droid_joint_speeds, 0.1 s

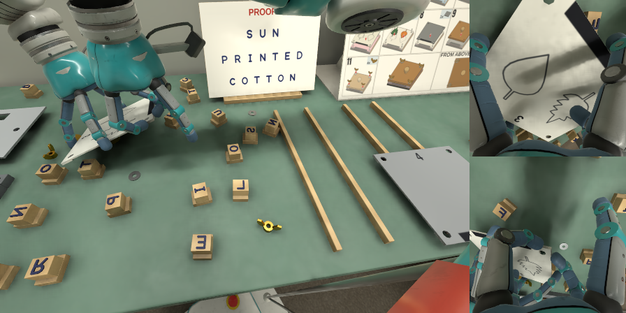R joints 56 18 -57 93 -125 100 127, 418 -41 877, 3 2 -100, -59 81 -1, 18, tips 0 -17 111, 77 0 121, 0 15 111, -77 0 121. L joints 75 7 -79 35 -75 80 -62, 493 15 835, -31 -21 -93, -12 -96 25, 126, tips 0 88 113, 88 0 113, 0 -88 113, -88 0 113. Torso joints 486. Base. Head -30 50. Camera 143 -39 1075, 56 -32 -77, -50 -87 0

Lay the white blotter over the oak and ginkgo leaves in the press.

[0.00, 0.00, 0.00, 0.00, 0.00, 0.00, 0.00, 0.97, 0.000, 0.000, 0.000, 0.000, 0.000, 0.000, 0.000, 0.000, 0.000, 0.000, 0.000, 0.000, 0.00, 0.00, 0.00, 0.00, 0.00, 0.00, 0.00, 0.00, 0.000, 0.018, -0.017, 0.000, 0.000, 0.000, 0.000, 0.000, 0.000, 0.000, 0.000, 0.000, 0.000, 0.000, 0.000, 0.00, 0.00, 0.00]
